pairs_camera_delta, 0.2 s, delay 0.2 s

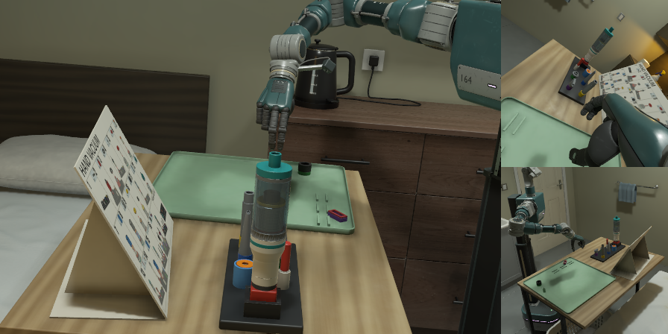R 66 -61 1605, -8 96 28, -20 26 -94, 60, tips 15 9 125, 24 84 125, 6 84 126, -10 41 66, -22 39 59. Base. Camera 615, 7 -95 -31

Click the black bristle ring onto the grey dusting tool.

position x=+27 y=-3 z=+105 rotation rx=+1.7 ry=-13.6 rz=-4.5 grip=+1 thumb thumb_x=+0 thumb_y=+0 thumb_z=+0 index index_x=+0 index_y=+0 index_z=+0 middle middle_x=+0 middle_y=+0 middle_z=+0 ring ring_x=+0 ring_y=+0 ring_z=+0 little little_x=+0 little_y=+0 little_z=+0 | base forward=+0 left=+0 turn_left=+0.0
